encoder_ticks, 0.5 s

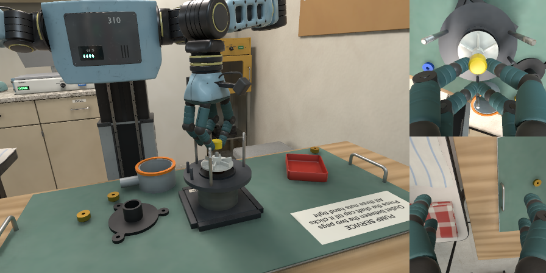R joints 112 54 -103 103 -76 92 138, 471 -234 243, 0 0 -100, 0 100 0, 112, tips 19 -66 131, 19 66 131, -19 66 131, -19 -66 131. L joints 98 53 -102 102 -87 83 -5, 484 231 143, 0 0 -100, 60 -80 0, 13, tips 18 15 129, 19 -15 130, -19 -4 130, -19 5 130. Torso joints 742. Base. Camera 966 146 322, -93 15 -33, 17 98 -4
3325,2658,880,3216,1181,3100,3617,112,19,-66,131,19,66,131,-19,66,131,-19,-66,131,3160,2648,884,3203,1060,2989,1991,13,18,15,129,19,-15,130,-19,-4,130,-19,5,130,742,0,0,2048

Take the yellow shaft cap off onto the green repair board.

3324,2659,879,3218,1180,3098,3617,112,19,-66,131,19,66,131,-19,66,131,-19,-66,131,3223,2828,894,3325,1076,3056,1935,3,17,15,129,19,-15,131,-19,-3,130,-19,4,130,744,0,0,2048
